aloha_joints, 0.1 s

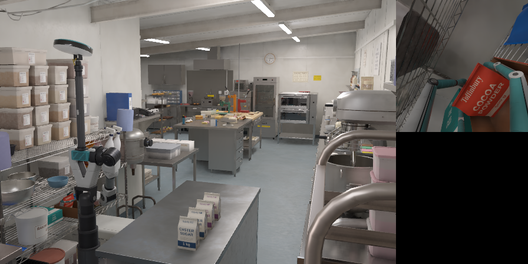R joints 22 -16 -60 43 -54 38 -122, 389 486 166, 0 100 -6, 0 -6 -100, 96, tips 0 9 193, 62 32 200, -74 39 200. Torso joints 396. Base. Camera -2092 -1595 1199, 93 34 -16, 34 -94 0
[0.388, -0.282, -1.044, 0.752, -0.948, 0.658, -2.134, 0.55, 0.000, 0.009, 0.193, 0.062, 0.032, 0.200, -0.074, 0.039, 0.200, 0.396, 0.000, 0.000, 0.000]

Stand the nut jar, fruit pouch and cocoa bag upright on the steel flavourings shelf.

[0.355, -0.236, -1.015, 0.827, -0.927, 0.701, -2.153, 0.46, 0.000, 0.017, 0.189, 0.016, 0.013, 0.197, -0.026, 0.020, 0.203, 0.396, 0.000, 0.000, 0.000]
